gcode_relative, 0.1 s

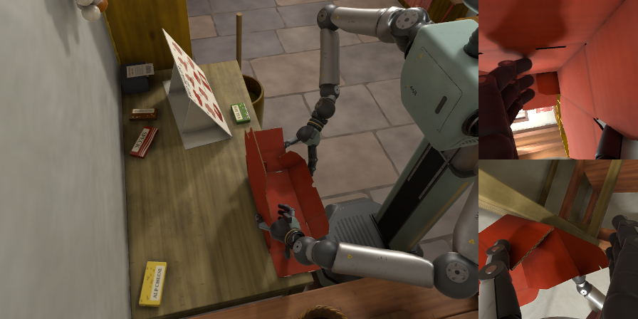R 445 -118 864, 66 58 -48, -75 54 -38, 126, tips 0 -75 145, 23 74 146, 0 74 146, -23 74 146. L 595 88 883, 17 -83 -54, 98 7 19, 64, tips 0 42 145, 23 -41 146, 0 -40 146, -23 -40 146. Base. Camera 837 644 1961, -14 -59 -79, -97 23 1

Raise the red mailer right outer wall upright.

T1 G91 G1 X12.9 Y2.7 Z4.3 A2.8 B1.2 C-0.1 S126.1
T2 G91 G1 X0.0 Y0.0 Z0.0 A0.0 B0.0 C0.0 S62.4
